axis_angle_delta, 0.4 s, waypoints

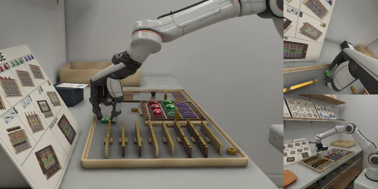R 807 28 38, 2 -1 -100, 76 -65 2, 20, tips 21 37 177, 22 96 178, 9 62 105, -14 57 94, -30 55 85. Base. Camera 765 954 332, -7 -97 -23, -100 7 2

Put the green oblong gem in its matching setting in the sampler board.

position: 0.0 0.0 -0.2; rotation: -0.02 0.12 -0.99 0.9; gripper: 1.5; thumb: 0.0 0.4 0.0; index: -0.1 -0.4 0.0; middle: 0.0 0.0 0.0; ring: 0.0 0.1 -0.1; little: 0.0 0.0 0.0
base: 0.0 0.0 0.0
